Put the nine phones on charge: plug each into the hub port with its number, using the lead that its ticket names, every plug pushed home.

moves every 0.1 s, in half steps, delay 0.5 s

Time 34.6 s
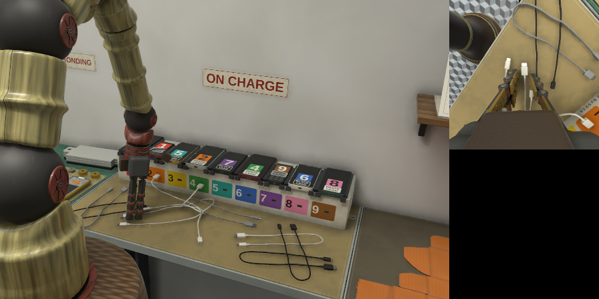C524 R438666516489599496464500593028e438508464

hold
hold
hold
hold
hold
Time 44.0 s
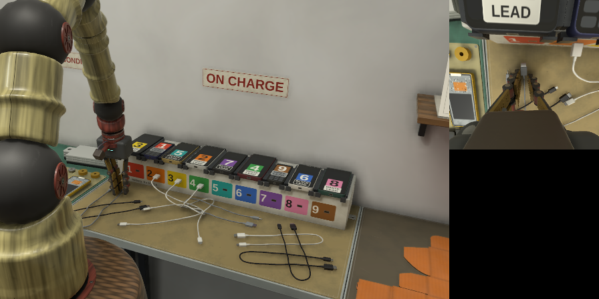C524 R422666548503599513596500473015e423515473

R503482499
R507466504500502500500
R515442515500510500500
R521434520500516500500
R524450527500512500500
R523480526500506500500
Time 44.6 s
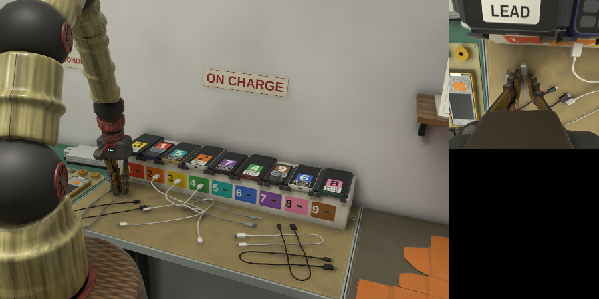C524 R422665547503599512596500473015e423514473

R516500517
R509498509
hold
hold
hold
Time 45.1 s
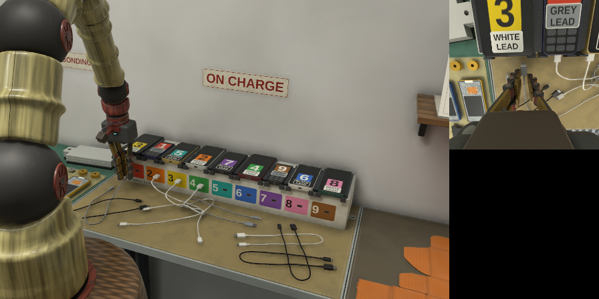C524 R426654552504599512594500465015e425510471

hold
hold
hold
R503498506
R504498514
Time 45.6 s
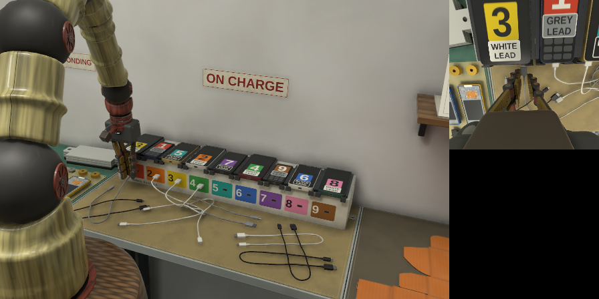C524 R427655554505599512594500465015e425511471

R506496519
R508494520503500499500
R511492522505500498500
R514490530
R511490526505500498500
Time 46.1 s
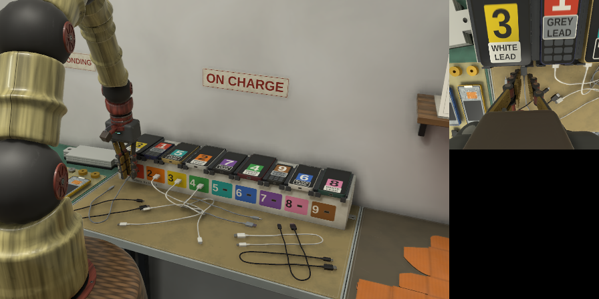C524 R428655555505599512594500465015e426512472

hold
hold
R503494511505500498500
R502496501500500500510
R501496498500500500508
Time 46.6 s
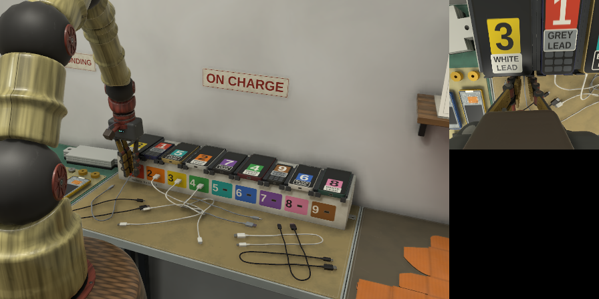C524 R429655558505599511594500465015e426514475

hold
hold
hold
hold
R499492493
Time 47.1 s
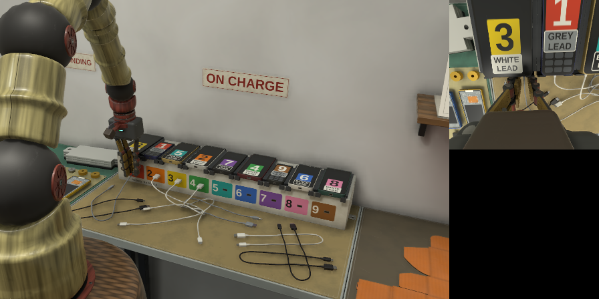C524 R429655558504599510594499466015e426514475

R498482487
R497470480
R505468473500492500500
R516476466500480500500
R524484463497458501500
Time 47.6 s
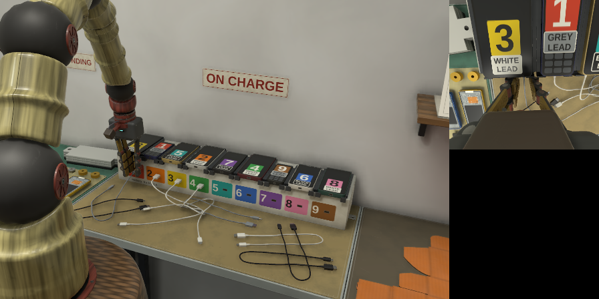C524 R429655558505599511594499465023e426513474

R524488463497438501500
R522488464497424501500
R522490462496422500500
R522488462496422498500
R523492460496422498500
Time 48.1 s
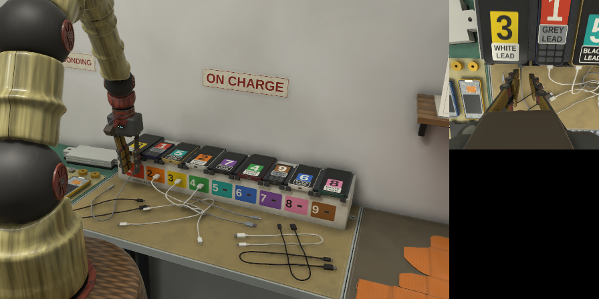C524 R431649552503599511598499479023e428507468

R523494460498422499500
R525498461496422498500
R524502463496422498500
R522504462496422498500
R522508462499422497500
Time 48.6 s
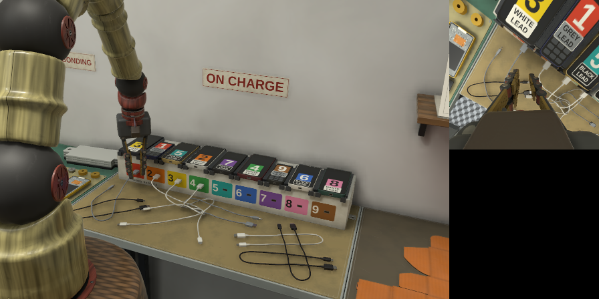C524 R436647543497600509590498543023e432503464

R524510463499422497500
R522514464499422497500
R521514466499424497500
R520516467499430497500
R520514472499440497500
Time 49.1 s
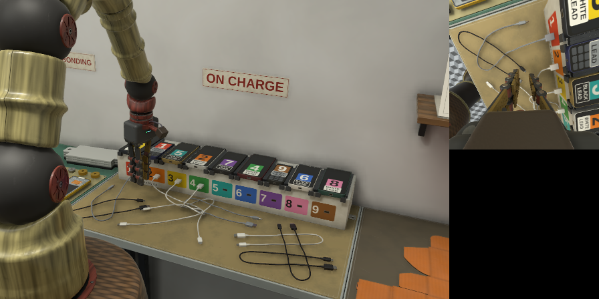C524 R442649534495600504544499590023e436501461

R515512476499458497500
R512508482501476498500
R507504488
hold
R502498496500500500500
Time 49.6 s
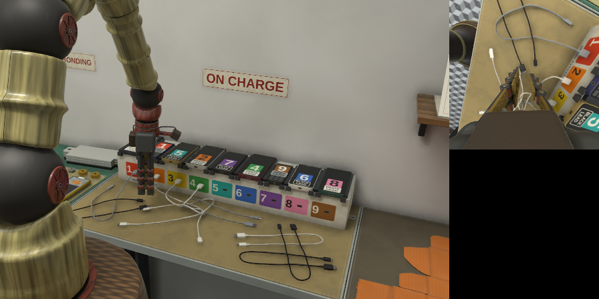C524 R447653526496600500483499599023e439502461

hold
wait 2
R512510504491498495496
R519524510482494491500
R521542511477492488500
R514550508479492489500
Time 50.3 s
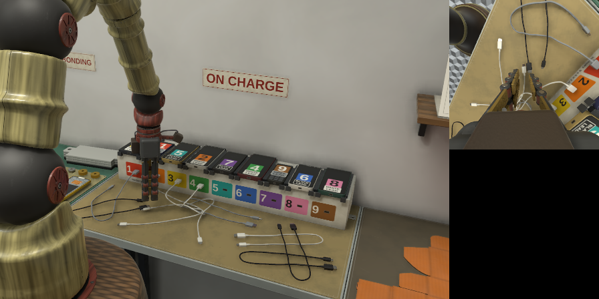C524 R448655524497600500472499596023e439503461

R507540499
R502518496497498496500
R495500493501500498500
R489500492
R488500496
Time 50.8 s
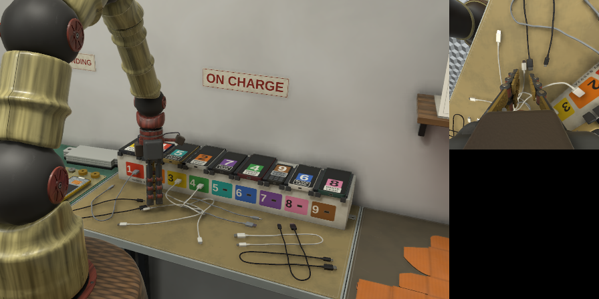C524 R451663526504599486469515594022e439512470

R492500498
hold
hold
R500498496500500500481
hold
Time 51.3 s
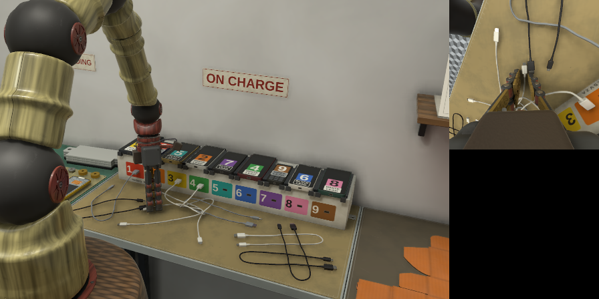C524 R450666525506599484468517593019e437514472

hold
hold
hold
R501498498
hold
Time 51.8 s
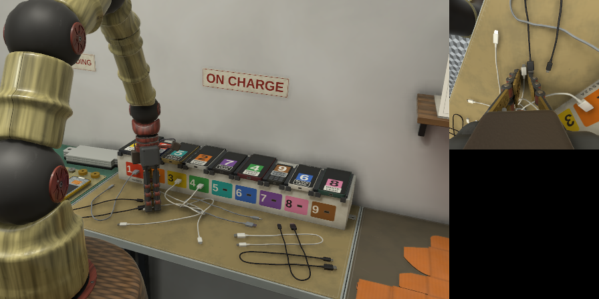C524 R449666525506599484468517593019e437514472

hold
hold
hold
hold
R505490491523508508500
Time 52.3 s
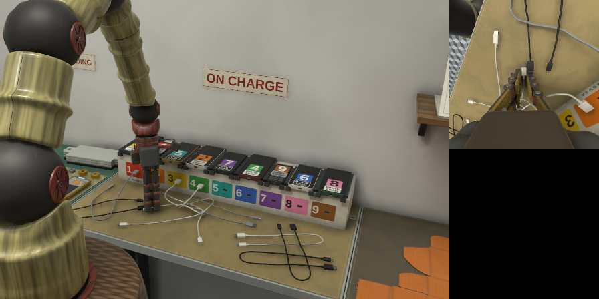C524 R449666525506599484468517593012e437514472

R507484483544514515500
R511482479547514514500
R509488482534510509500
R507494490524506506500
R504498493522506505500
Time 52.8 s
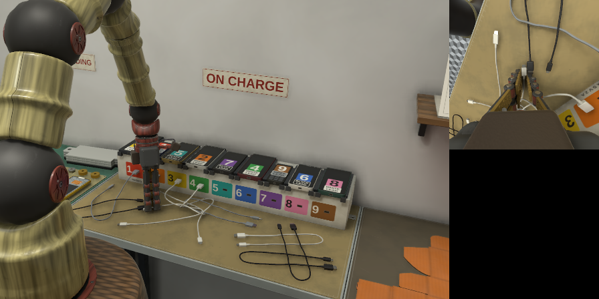C524 R449666525505599488469513594011e438513470

R506494494522506505500
R507494488522508505500
R507492488522508505500
R507496488522508505513
R505496491520506504500
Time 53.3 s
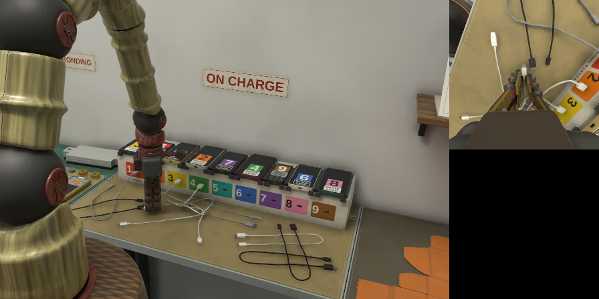C524 R451664522496598518478481596011e442505458

R503500490519504503500
R503500490519504503500
R502500492517506502500
R502496492512506502500
hold
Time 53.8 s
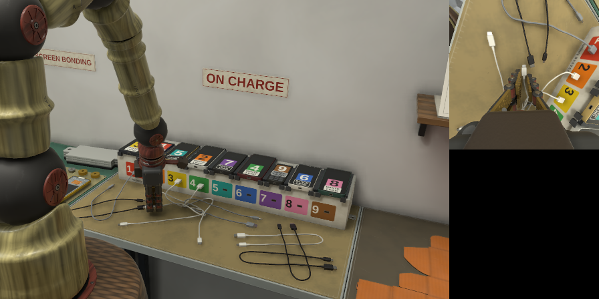C524 R452663520494593536485463592011e441511440

R501498498500500500500
R501500498491500500500
R501500498483500498500
R500496500477500497500
R499496502475500496500
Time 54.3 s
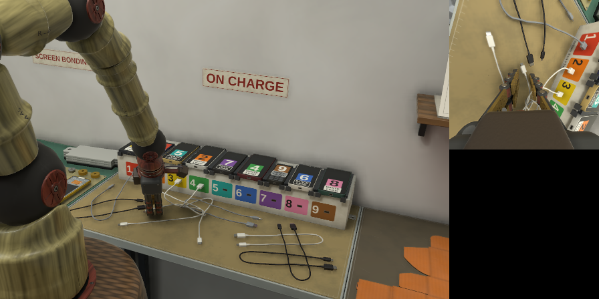C524 R452663519494588548489452587025e438520424

R499494502474500498500e510464587
R499496502476500498500
R500494500472500497500
R498496499462500495500e500502577
R502498505455500494500
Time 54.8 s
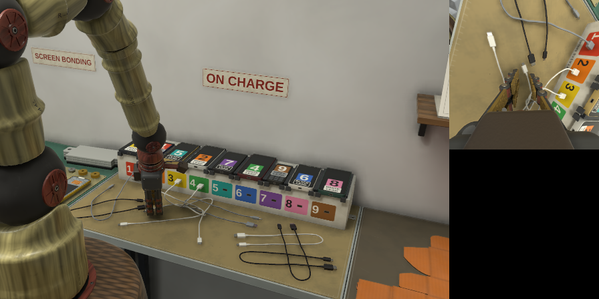C524 R452663520496594535488465593024e441509442

R504496505469500495500
R503496499486500497500
hold
R500494496
hold
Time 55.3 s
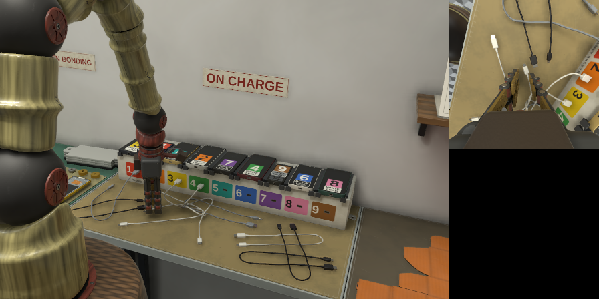C524 R452663521499600507487493599024e441507458

hold
hold
hold
R502494505486486497496
R500492513472470494500
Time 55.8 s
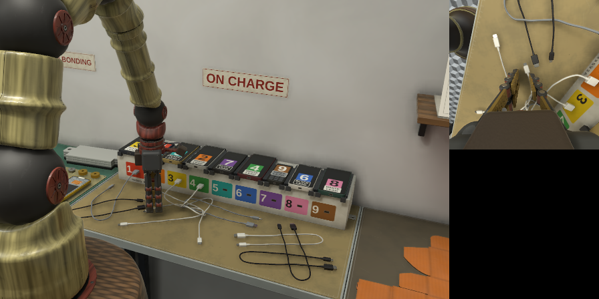C524 R452662521500600501487499599025e440508460

R499496522465464493500
R499504520468468492500
R500510509480480494500
R500512500
R498510495
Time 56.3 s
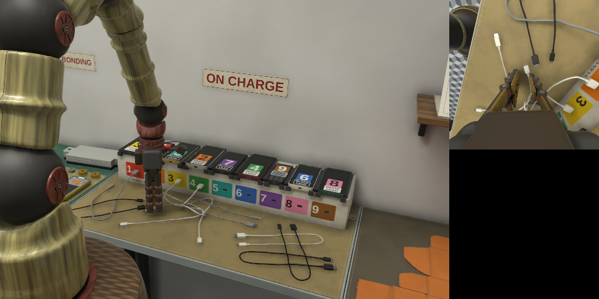C524 R452662522503600492478508597025e439511464

R494504494503500499480
hold
R497498496
hold
hold
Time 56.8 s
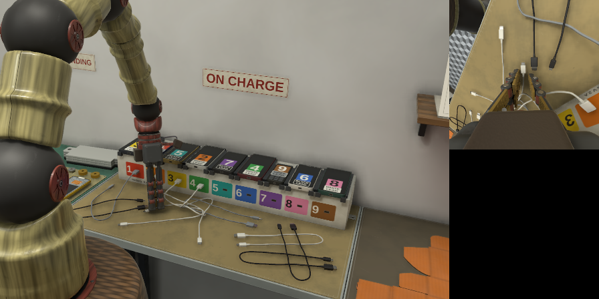C524 R452665525509597477465524590021e437518472

hold
hold
hold
R501480498501510503500
R501464498503522504500
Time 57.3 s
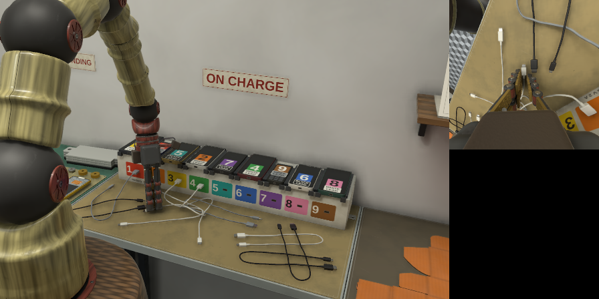C524 R451665525509597478465524591011e436518472

R500452500506544506500
R499452497509564505500
R500452500509576505500
R503454499509578505500
R506454501510576503500
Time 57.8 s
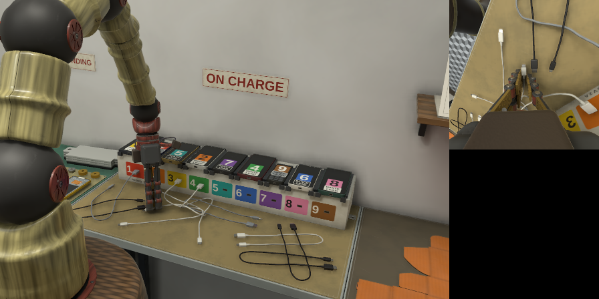C524 R451662525507597479471523593011e437516470

R512456502512576502500
R521460507512578499500
R528466506511578497500
R536472510509578496500
R540478510510578494500
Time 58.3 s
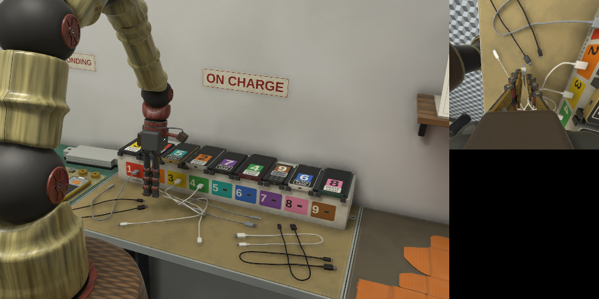C524 R451651525492599487529515595011e442507462

R542482511508578493500
R543488509509578491500
R544488512507578490500
R542490511506578489500
R542490511504578488500
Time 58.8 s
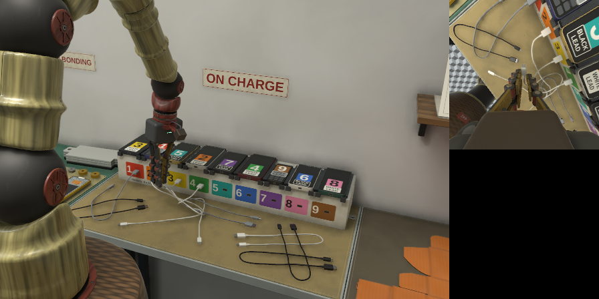C524 R458644527491600503583505556011e445500454

R543492514502574488500
R541490517503556490500
R538492518501536494500
R525492513
R512496507500506500500
